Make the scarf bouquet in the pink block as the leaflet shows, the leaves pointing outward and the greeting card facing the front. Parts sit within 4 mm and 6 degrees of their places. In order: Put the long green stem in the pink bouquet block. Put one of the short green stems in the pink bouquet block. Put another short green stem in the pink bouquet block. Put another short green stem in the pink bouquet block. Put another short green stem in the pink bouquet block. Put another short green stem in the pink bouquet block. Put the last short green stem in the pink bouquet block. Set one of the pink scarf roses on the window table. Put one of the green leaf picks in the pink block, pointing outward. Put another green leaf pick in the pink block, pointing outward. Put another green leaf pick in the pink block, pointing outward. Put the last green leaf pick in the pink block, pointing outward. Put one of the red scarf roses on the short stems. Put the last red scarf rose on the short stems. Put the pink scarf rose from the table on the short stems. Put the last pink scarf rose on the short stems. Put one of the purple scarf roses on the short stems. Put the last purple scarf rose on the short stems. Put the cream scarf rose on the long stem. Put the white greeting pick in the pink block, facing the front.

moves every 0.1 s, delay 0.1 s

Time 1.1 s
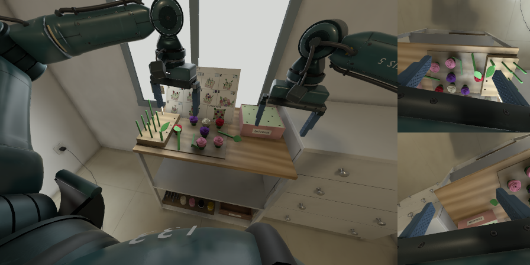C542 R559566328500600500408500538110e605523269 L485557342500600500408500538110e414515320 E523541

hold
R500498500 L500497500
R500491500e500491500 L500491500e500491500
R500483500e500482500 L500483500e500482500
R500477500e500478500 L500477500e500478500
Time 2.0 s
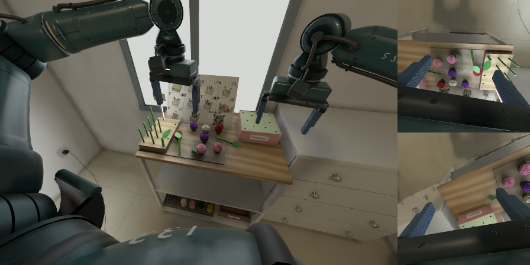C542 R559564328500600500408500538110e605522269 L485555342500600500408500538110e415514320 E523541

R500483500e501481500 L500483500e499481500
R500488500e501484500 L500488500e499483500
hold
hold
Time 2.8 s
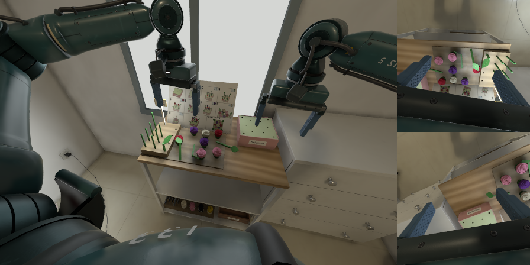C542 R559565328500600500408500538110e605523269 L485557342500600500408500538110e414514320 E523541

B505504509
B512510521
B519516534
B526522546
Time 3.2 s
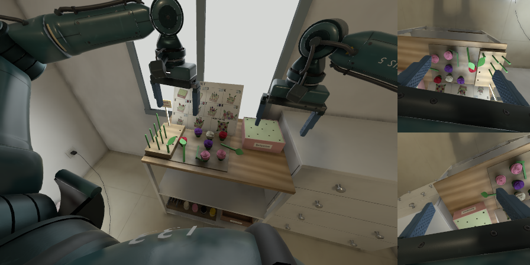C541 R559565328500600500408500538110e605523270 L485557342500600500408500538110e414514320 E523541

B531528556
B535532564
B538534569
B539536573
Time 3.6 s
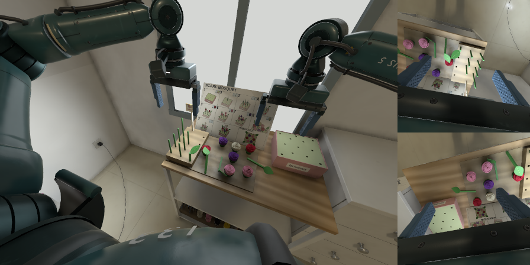C542 R559565328500600500408500538110e605523269 L485557342500600500408500538110e414514320 E523541

B539537574
B538535571
B536533566
B533529560
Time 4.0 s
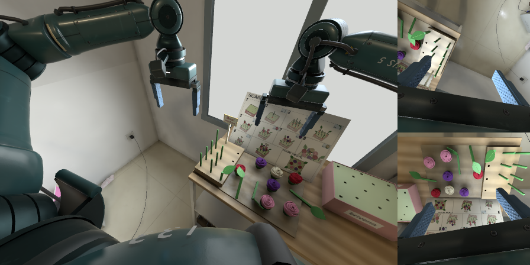C542 R559565328500600500408500538110e605523269 L485557342500600499408500538110e414514319 E523541

B528525552
B522520541
B516514529
B509507516
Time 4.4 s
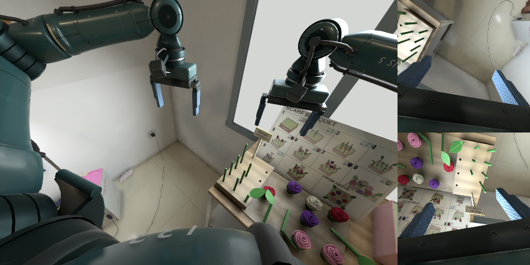C542 R559565328500600500408501538110e605523269 L485557342500600499408500538110e415514319 E523541

hold
hold
hold
hold
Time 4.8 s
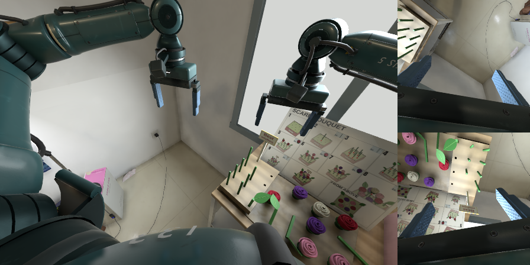C542 R559565328500600500408500538110e605523270 L485557342500600500408500538110e414514320 E523541

hold
hold
hold
E494500
E474498
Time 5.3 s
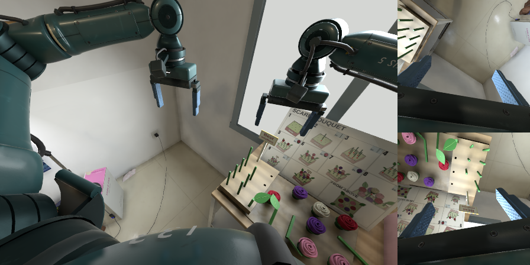C542 R558565329500600500407500537110e604523271 L484557342500600500407500537110e413514319 E522541

E443496
E410493
E383491
E367490
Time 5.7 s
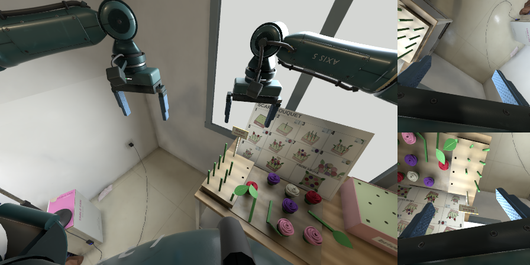C540 R523566341500600500400500506110e586523301 L449557330500600500400500506110e389515286 E503540

E364490
E376491
E399493
E433495
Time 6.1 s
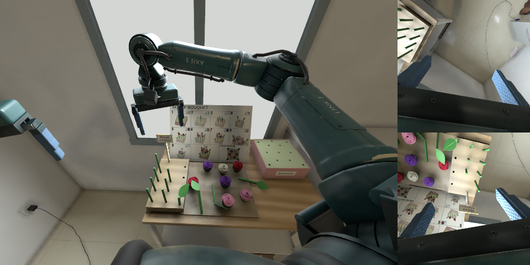C538 R460567336500600500412500452110e535524334 L403558287500600500412500452110e376516218 E471538

hold
hold
hold
hold
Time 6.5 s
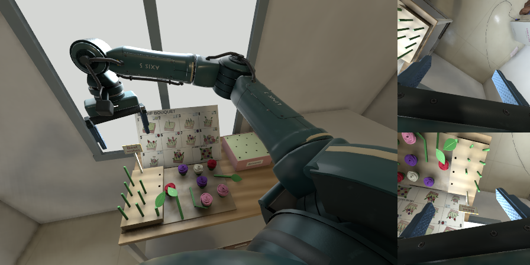C537 R448567330500600500419500442110e521524338 L397559274500600500419500442110e378516203 E464537

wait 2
R498501501500500500460 L500500498
R491506503500501500460 L500501487500498500500
R483513506500502500460 L500501475500496500500
R476524508500504500460 L500502466500491500500
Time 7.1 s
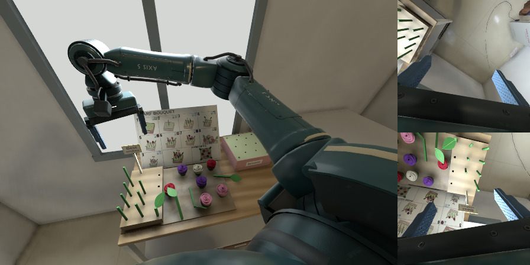C537 R445569331500600500418500443095e518526337 L397559270500600500420500440110e377517197 E464537

R473533510500506500460 L501503461500486500500
R475540509500507500460 L501502458500484499500
R478542508501508501460 L501502458500484499500
R483540506501507501463 L501502458499484500500
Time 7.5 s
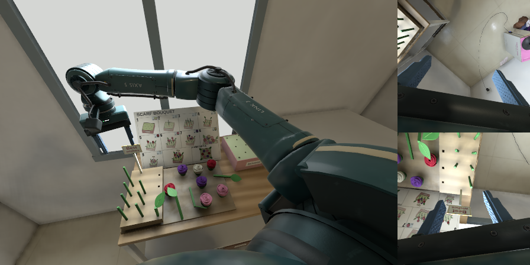C537 R434584335501600499413500450059e508534333 L397560253501600501434501425110e378524180 E464537

R489537505500505501500 L501502458499485500500
R495530503 L500502462500486500500
R498522500 L500502466500489500500
R499511500501500500500 L501502473499493499500
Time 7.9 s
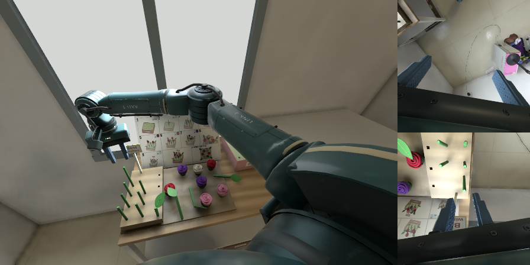C537 R430599336500600500410500456026e505541332 L397560235500600501453501412110e383533164 E464537

L500501480
L500501490
L500500497
L500500500
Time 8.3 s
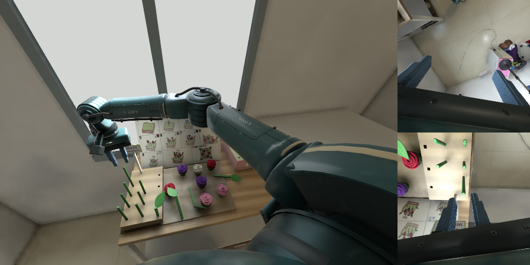C537 R430601336500600500410500456026e505541332 L397561228501600500456501410110e385536160 E464537

hold
R500502500
R501509500
R501518500
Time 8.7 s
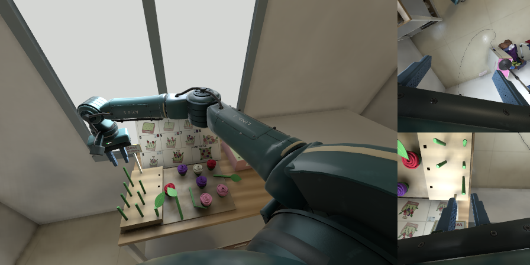C537 R430602336500600500410500456026e505542332 L397561228501600500456500410110e384536160 E464537

R500523500
R499524500
R500521500
R500516500
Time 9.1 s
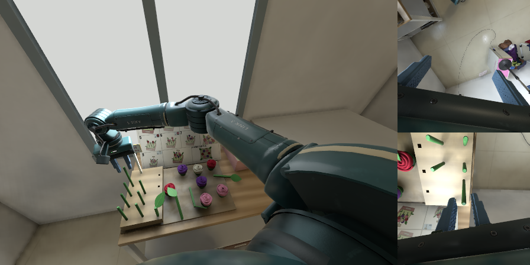C537 R430612336500600500410500456026e504547331 L397561228501600500456500410110e384536160 E464537

R500509500
hold
hold
R500500499499500500474
